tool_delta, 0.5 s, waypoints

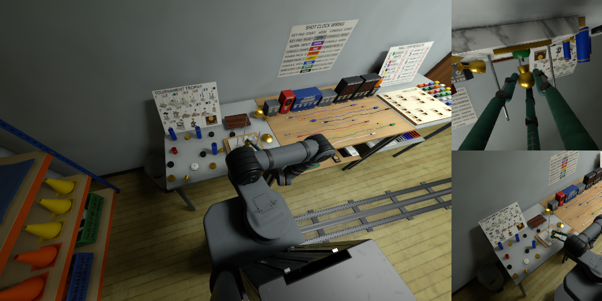R 141 752 554, -48 21 85, -70 49 -52, 40. Base. Head -17 56. Camera 1613, 0 83 56, 100 0 0

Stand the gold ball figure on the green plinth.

R506505502497504503496 B500500500
